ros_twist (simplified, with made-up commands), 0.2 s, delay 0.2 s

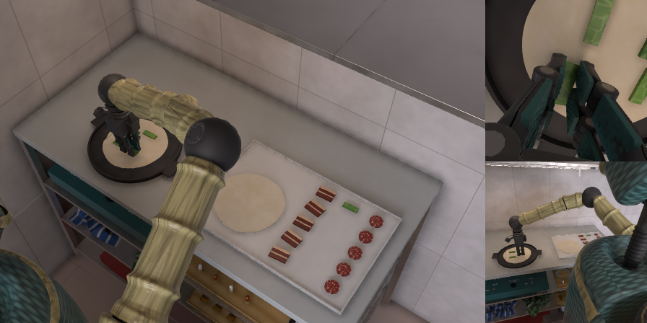R 688 290 55, -1 -1 -100, 100 1 -1, 13. Camera -16 -600 1340, 51 35 -78, 55 -83 -1

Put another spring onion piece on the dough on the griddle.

twist: {linear: {x: -0.001, y: 0.006, z: -0.029}, angular: {x: -0.01, y: -0.01, z: 0.02}}
gripper: {position: 0.011}
